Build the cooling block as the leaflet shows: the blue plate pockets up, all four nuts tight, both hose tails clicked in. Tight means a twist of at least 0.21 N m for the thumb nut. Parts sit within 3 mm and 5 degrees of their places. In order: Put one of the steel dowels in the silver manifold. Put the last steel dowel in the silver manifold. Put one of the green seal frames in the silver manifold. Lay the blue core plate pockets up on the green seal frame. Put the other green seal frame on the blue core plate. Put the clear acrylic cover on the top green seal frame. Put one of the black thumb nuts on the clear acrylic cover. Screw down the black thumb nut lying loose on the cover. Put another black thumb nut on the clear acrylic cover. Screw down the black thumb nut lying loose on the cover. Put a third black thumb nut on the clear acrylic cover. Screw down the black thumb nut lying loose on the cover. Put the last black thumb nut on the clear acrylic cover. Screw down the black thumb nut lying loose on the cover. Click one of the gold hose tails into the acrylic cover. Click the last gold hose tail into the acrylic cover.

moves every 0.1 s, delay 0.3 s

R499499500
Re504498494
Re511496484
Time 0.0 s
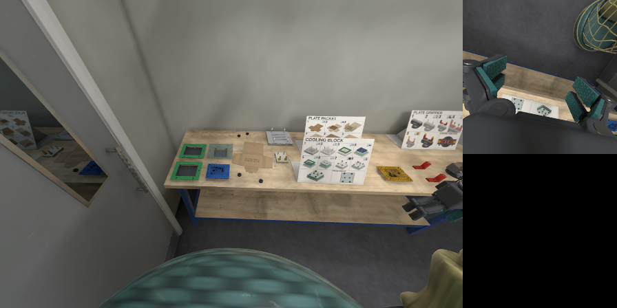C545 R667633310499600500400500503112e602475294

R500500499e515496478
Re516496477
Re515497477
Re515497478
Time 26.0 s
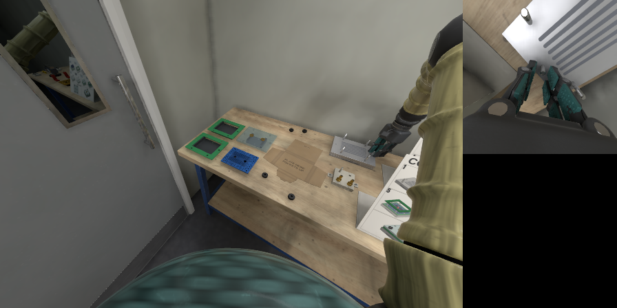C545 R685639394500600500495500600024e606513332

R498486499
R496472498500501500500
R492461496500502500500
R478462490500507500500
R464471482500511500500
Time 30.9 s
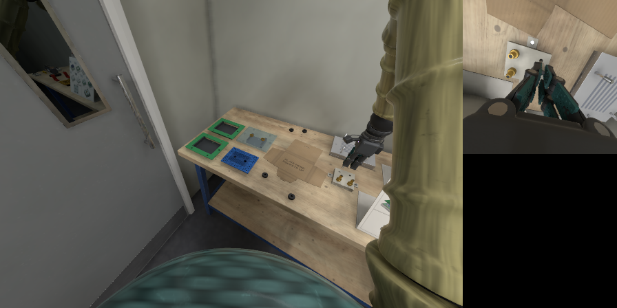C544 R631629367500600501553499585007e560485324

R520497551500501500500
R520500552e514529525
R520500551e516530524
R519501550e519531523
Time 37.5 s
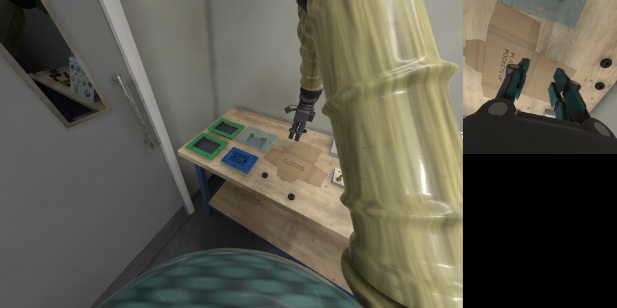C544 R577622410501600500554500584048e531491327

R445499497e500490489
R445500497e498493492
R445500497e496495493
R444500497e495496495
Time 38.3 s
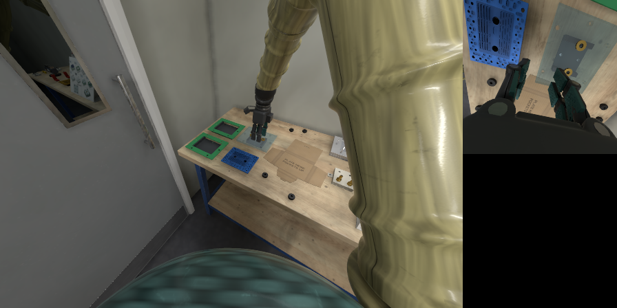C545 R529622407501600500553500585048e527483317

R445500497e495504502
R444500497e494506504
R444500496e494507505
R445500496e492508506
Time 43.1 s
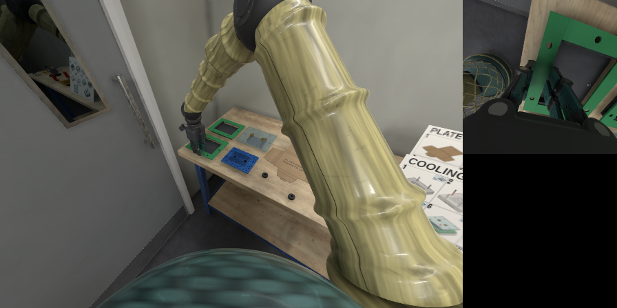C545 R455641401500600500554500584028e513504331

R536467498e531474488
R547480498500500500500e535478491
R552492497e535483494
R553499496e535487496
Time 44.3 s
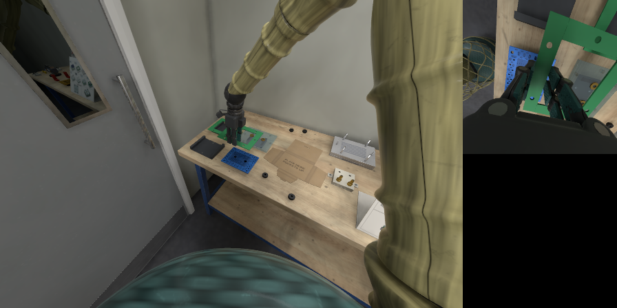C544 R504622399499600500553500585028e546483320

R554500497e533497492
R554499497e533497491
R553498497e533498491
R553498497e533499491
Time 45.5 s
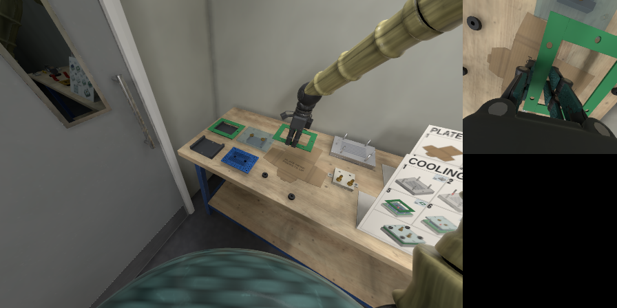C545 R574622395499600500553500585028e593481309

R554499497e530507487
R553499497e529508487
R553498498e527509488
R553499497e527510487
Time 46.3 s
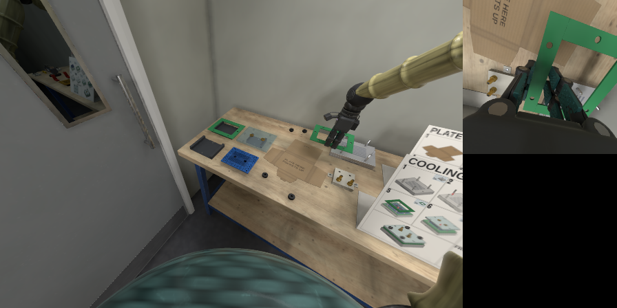C545 R621621393499600500553501585028e620488298

R545500497e520513492
R535505498
R522511498
R509512499
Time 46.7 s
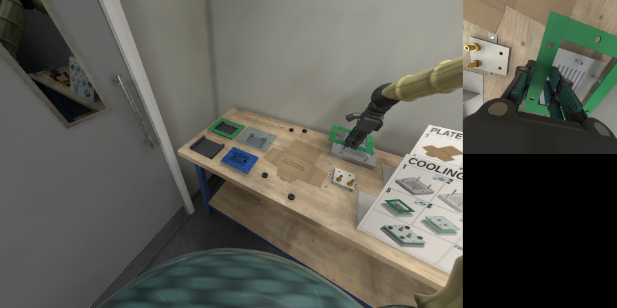C545 R644621391499600500553500585028e632494293

R501509500
hold
R499500500
hold
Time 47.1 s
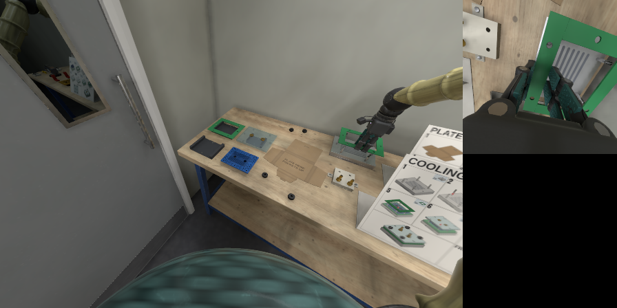C545 R655626391499600500553500585028e636499293

R499500500
hold
hold
hold
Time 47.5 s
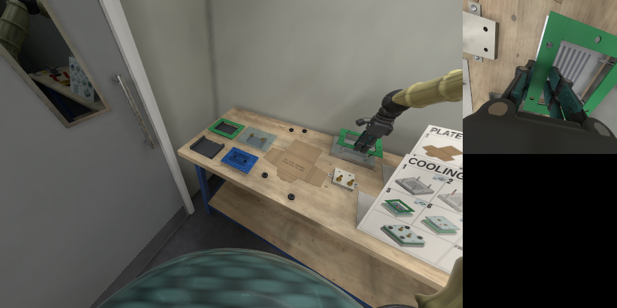C545 R655627391500600501553500585028e636499294

hold
hold
R498498500
hold
R499498500
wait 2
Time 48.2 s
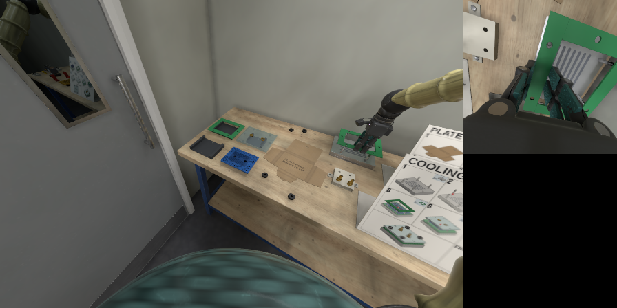C545 R655627391500600501553500585028e636499294

hold
R499500500
R499502500
R500504501499500500500
R500504501
R499504501
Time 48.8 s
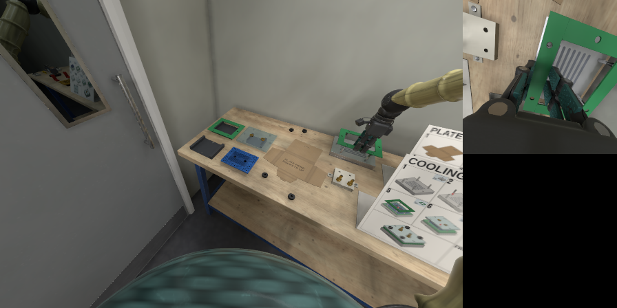C545 R655627391500600501553500585028e636499294

R499504500
R499504499
R499504500e504504500
R499505499e504504500
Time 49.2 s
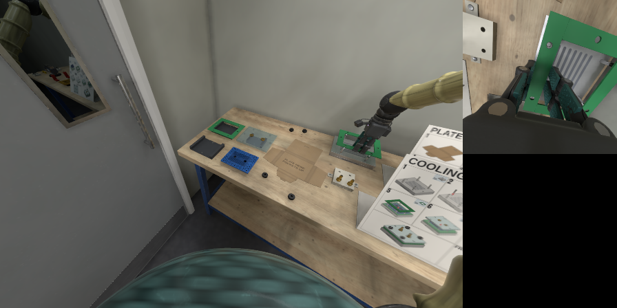C545 R655629391500600500553501585028e636500296

R500505499
R500505499
R499504500
R499504500
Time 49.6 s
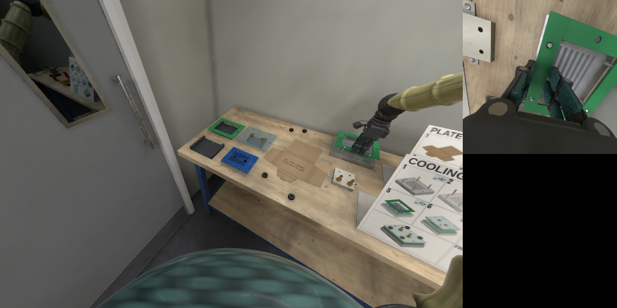C545 R654631391499600499553501585028e637502296

R499504500
R500504500
R500504499
R499504499
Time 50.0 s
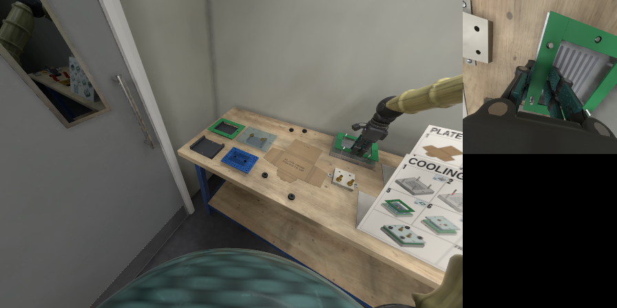C545 R655634391499600499553501585028e637503297

R499505499
R499504500
R500504500
R500504500
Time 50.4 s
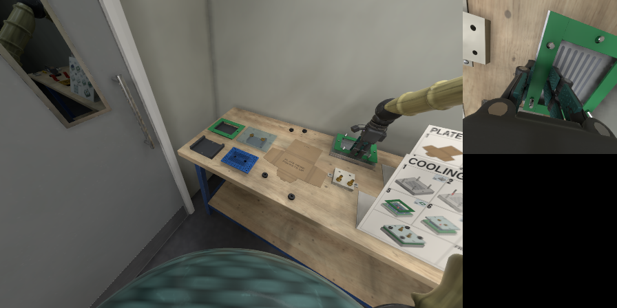C545 R655636391499600500553501585028e638504298

R499505500
R499504500
R499503500
R499502499
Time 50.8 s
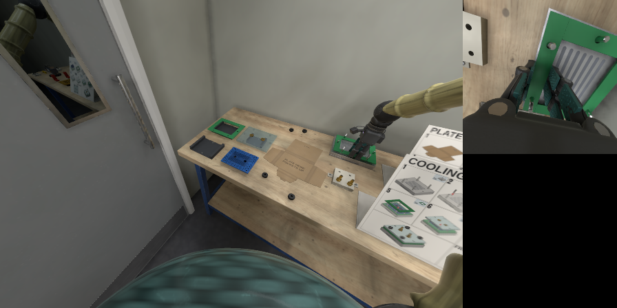C545 R655638391499600499553501585028e638505299

R499502499
hold
hold
R500499500
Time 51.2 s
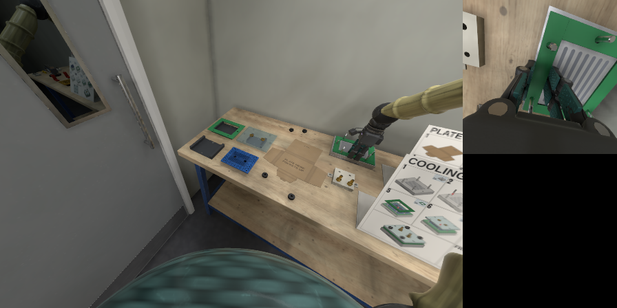C545 R655640391500600500553501585028e637505300

hold
hold
hold
R499500500500500500514
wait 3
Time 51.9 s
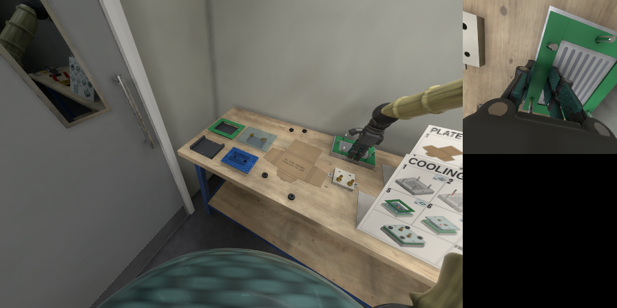C545 R655640391500600500553501585028e637505300

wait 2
R499494499
R499486499
R498472500
R497463500
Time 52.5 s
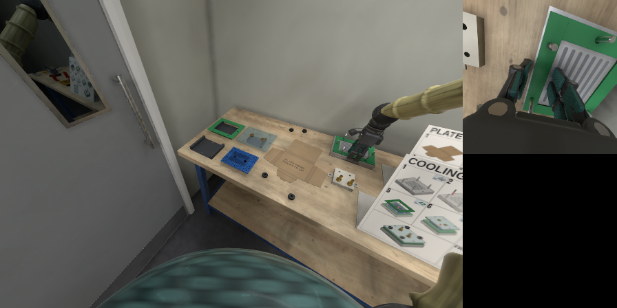C545 R655640391500600500553501585042e637505300

R497474499e486482496
R498490499e478485509
Re472487516
Re471489518
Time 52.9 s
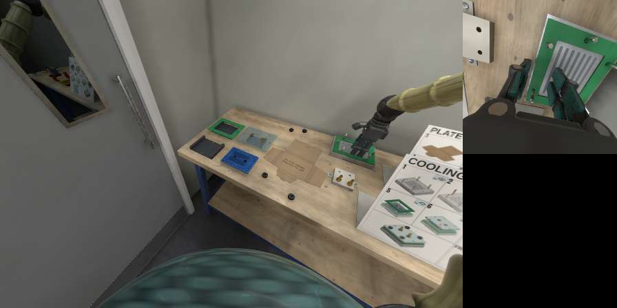C545 R654630391499600500553500585042e635500297

Re471490518
Re471492518
Re472494517
Re472495517
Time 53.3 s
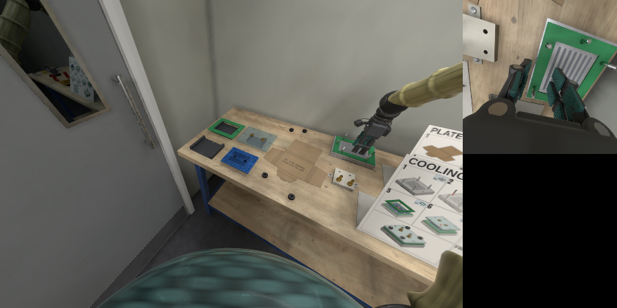C545 R654628391499600500553501585042e625494302

Re471496518
R500499500e471498518
Re472499517
R500500500500500499500e472500517
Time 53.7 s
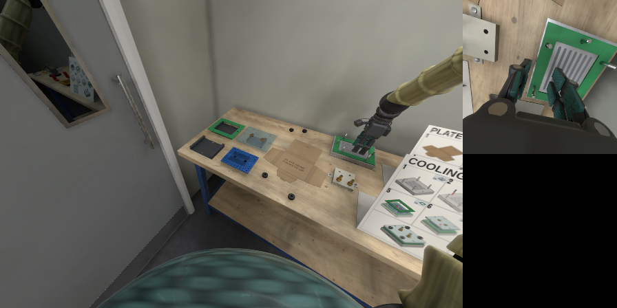C545 R654628391499600500553501585042e613492309

Re472502518
Re472504518
Re472505518
Re472506518
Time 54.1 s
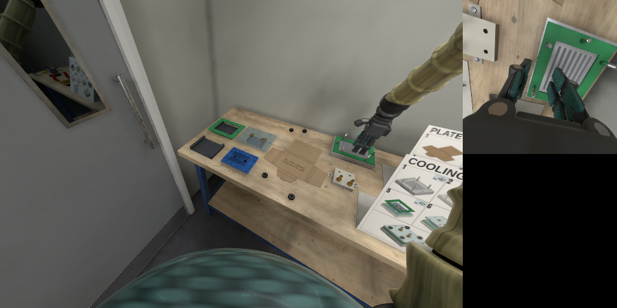C545 R654628391500600500553500585042e601491317

Re472508518
Re471510518
R497496499501500500516e471508516
R486481498503500498500e468491500
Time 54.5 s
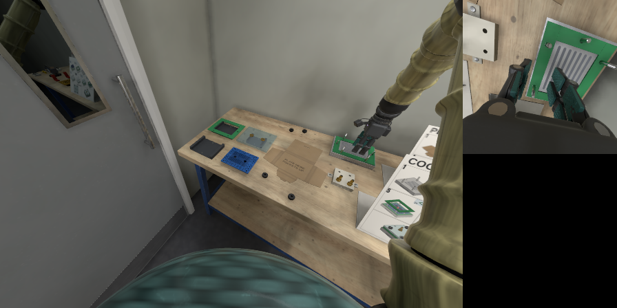C545 R654628391500600500553500585042e589493325

R473467495505500496500e465473483
R460469491508500495500e461466475
R451481490509500494500e459468474
R447494491509500494500e461472474
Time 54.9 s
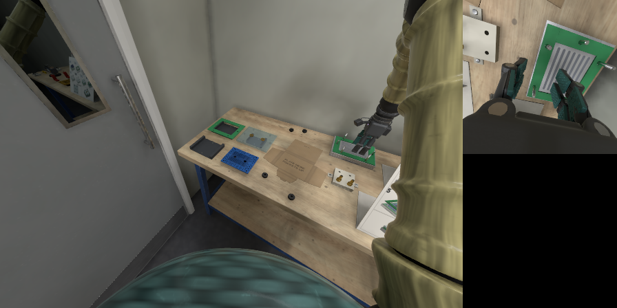C545 R651625390501600502553498585058e576494329

R446499492510500494500
R446499491511500493500
R447498490510500493500
R446499490510500494500
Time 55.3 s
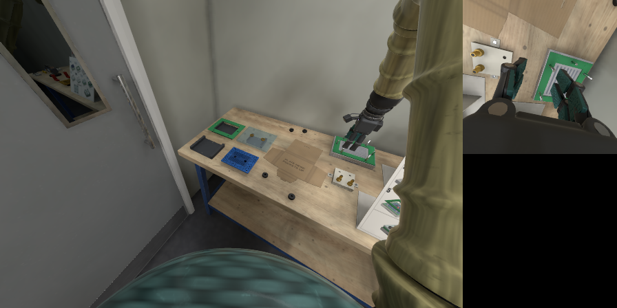C545 R633616387509598515552483583058e559480318

R447500491510500494500
R448499491510500494500
R446499491511499494500
R446499491511499494500
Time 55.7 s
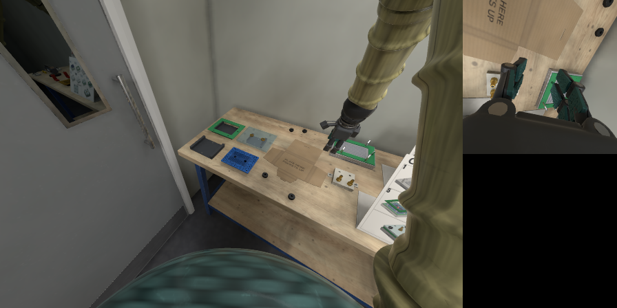C545 R609616383520593530550464579058e547471306

R447499491510500494500
R447500491510500494500
R445500491510500494500
R446499491510499495500
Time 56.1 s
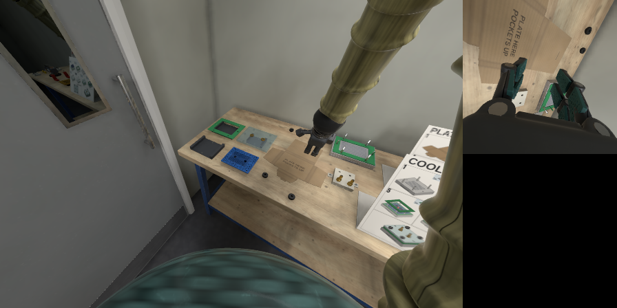C544 R586616379529585545545447572058e542465295

R447500491511499494500e481502498
R447500491511500494500e495504505
R447501491510500494500e504506513
R446500491510499494500e506509520
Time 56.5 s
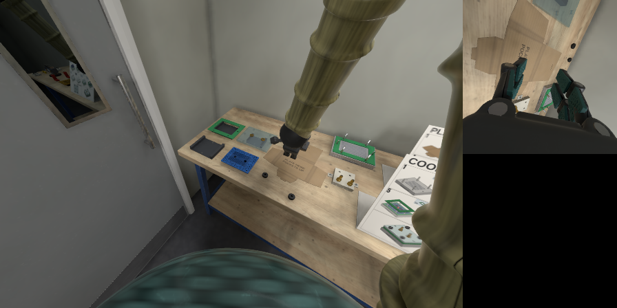C545 R563616375536574557539432562058e531464291

R446500491510499494500e504514526
R446500492511500494500e501519532
R447500492511500493500e498525536
R446501492511500493500e493530540
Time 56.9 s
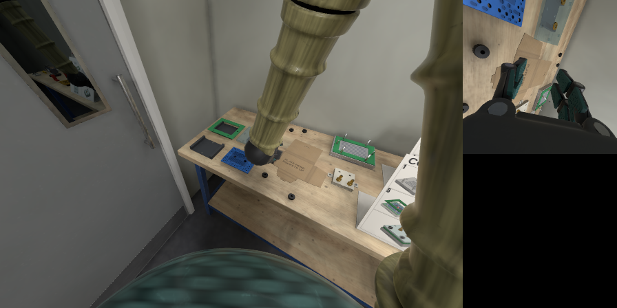C545 R540615371543560568532420551058e530467295

R447501492510500494500e490534541
R448500493510499494500e486536539
R452501493510499494500e480536532
R463505494508500495500e478533526
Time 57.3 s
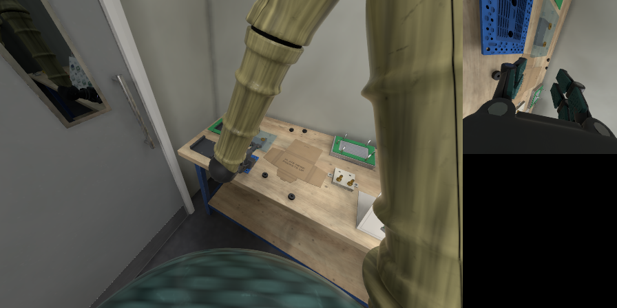C545 R516615366548544576523410537058e528476309

R474508496506500496500e477526517
R486511499e481517509
R495511500
R500506501
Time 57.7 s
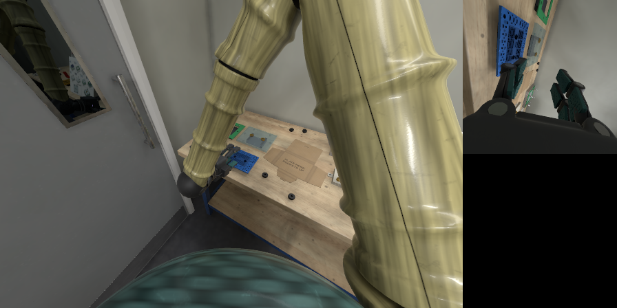C545 R497615363551529581516404525058e521491323

R501503501
hold
hold
hold
